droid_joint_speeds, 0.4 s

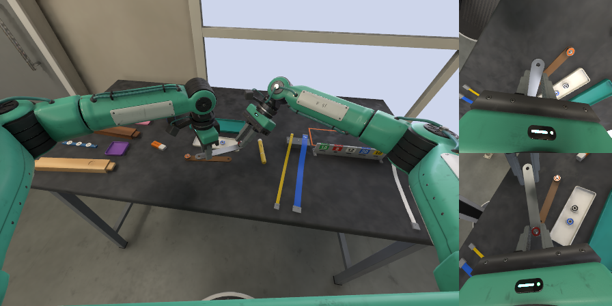R joints 76 30 -80 78 -63 76 -74, 631 -58 89, -28 59 -76, 91 43 0, 21. L joints 87 26 -90 98 87 -89 7, 578 59 92, 0 0 -100, 91 42 0, 24. Torso joints 624. Camera 136 -3 564, 68 -2 -73, -3 -100 0

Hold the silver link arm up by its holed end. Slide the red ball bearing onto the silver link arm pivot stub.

[-0.01, 0.00, 0.00, -0.01, 0.00, 0.00, -0.01, 1.00, 0.00, 0.00, 0.00, 0.00, 0.00, 0.00, 0.00, 1.00, 0.000]
